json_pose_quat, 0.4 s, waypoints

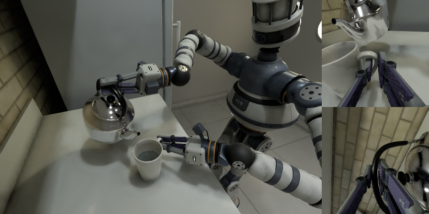R 646 67 279, 99 10 8, 11 -27 -96, 12. L 519 141 76, 72 -66 -20, -69 -70 -19, 11. Camera 634 496 483, -26 -78 -57, -94 33 -2
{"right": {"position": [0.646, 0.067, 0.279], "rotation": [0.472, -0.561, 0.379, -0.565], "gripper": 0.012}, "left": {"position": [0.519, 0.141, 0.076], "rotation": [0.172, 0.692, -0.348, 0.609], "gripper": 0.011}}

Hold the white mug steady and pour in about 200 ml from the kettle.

{"right": {"position": [0.673, 0.021, 0.274], "rotation": [0.483, -0.534, 0.452, -0.527], "gripper": 0.000}, "left": {"rotation": [0.173, 0.693, -0.346, 0.609], "gripper": 0.008}}
